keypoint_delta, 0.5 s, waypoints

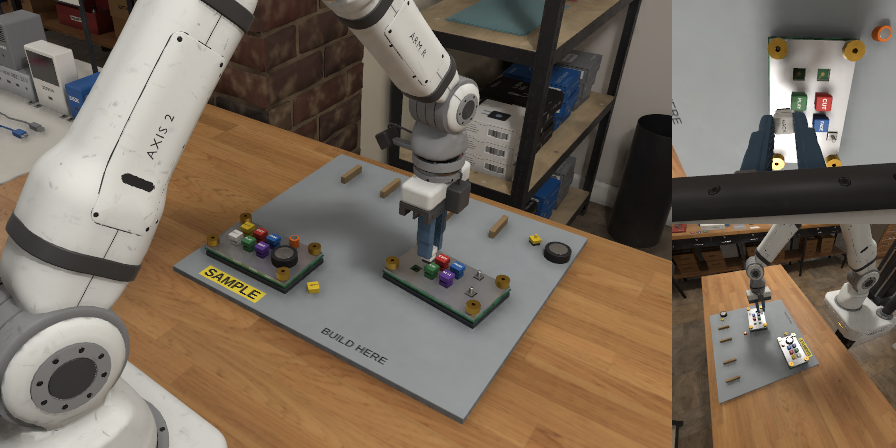R 136 554 755, 0 100 -1, 60 0 80, 18. Base. Camera 1508, 0 57 82, 100 0 0

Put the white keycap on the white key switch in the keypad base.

R488511533503500510497500492 B500500500
